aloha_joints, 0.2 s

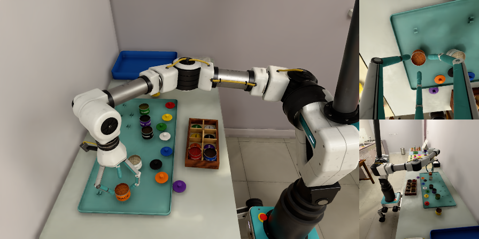R joints 109 8 -86 57 -89 97 -1, 686 61 72, -1 0 -100, -64 -76 1, 58, tips 0 -35 199, 31 18 199, -31 18 199. Torso joints 169. Base. Camera 482 488 753, 2 -74 -67, -100 -3 0
[1.898, 0.148, -1.496, 1.002, -1.552, 1.689, -0.013, 0.33, 0.000, -0.035, 0.199, 0.031, 0.018, 0.199, -0.031, 0.018, 0.199, 0.169, 0.000, 0.000, 0.000]

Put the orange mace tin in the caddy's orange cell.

[1.893, 0.144, -1.499, 0.995, -1.561, 1.675, -0.016, 0.33, 0.000, -0.034, 0.199, 0.031, 0.018, 0.199, -0.031, 0.018, 0.199, 0.169, 0.000, 0.000, 0.000]
